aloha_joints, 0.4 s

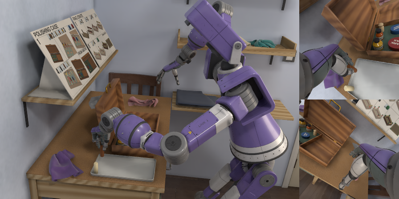R joints 25 146 -57 129 69 15 49, 310 -454 232, 0 0 -100, 100 0 0, 96, tips 15 -12 123, 21 106 124, 4 106 125, -13 107 122. L joints 77 30 -52 79 64 -62 -14, 601 93 101, 0 0 -100, -67 74 0, 10, tips 15 -32 125, 24 -55 125, 6 -60 125, -10 -42 58. Torso joints 455. Base. Camera 367 1209 826, 3 -92 -39, -100 -5 5
[1.338, 0.524, -0.910, 1.376, 1.119, -1.090, -0.241, 0.11, 0.015, -0.032, 0.125, 0.024, -0.055, 0.125, 0.006, -0.060, 0.125, -0.010, -0.042, 0.058, 0.430, 2.553, -0.995, 2.246, 1.205, 0.263, 0.863, 1.00, 0.015, -0.012, 0.123, 0.021, 0.106, 0.124, 0.004, 0.106, 0.125, -0.013, 0.107, 0.122, 0.455, 0.000, 0.000, 0.000]

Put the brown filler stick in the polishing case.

[1.302, 0.609, -0.929, 1.632, 1.068, -1.139, -0.055, 0.00, 0.015, -0.039, 0.122, 0.023, -0.051, 0.123, 0.006, -0.056, 0.124, -0.010, -0.042, 0.058, 0.430, 2.554, -0.995, 2.246, 1.205, 0.264, 0.864, 1.00, 0.015, -0.012, 0.123, 0.021, 0.106, 0.124, 0.004, 0.106, 0.125, -0.013, 0.107, 0.122, 0.455, 0.000, 0.000, 0.000]
